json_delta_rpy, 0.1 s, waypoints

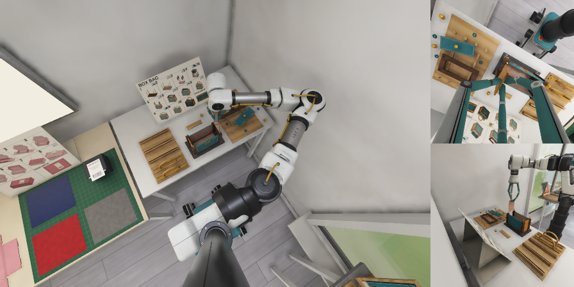R 446 -284 235, 0 -1 -100, 2 100 -1, 4, tips 0 -8 200, 8 4 199, -7 4 200. Base. Camera 29 -38 1129, 31 -18 -93, -50 -87 0

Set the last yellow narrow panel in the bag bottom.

{"arm": {"position": {"x": 0.7, "y": 0.1, "z": -9.5}, "rotation": {"roll": 0.8, "pitch": 0.1, "yaw": 0.3}, "grip": 0.00, "thumb": {"thumb_x": 0.0, "thumb_y": 10.7, "thumb_z": -3.9}, "index": {"index_x": -3.9, "index_y": -7.6, "index_z": -2.7}, "middle": {"middle_x": 4.5, "middle_y": -7.8, "middle_z": -2.8}}, "base": {"forward": -0.2, "left": 0.0, "turn_left": 0.0}}
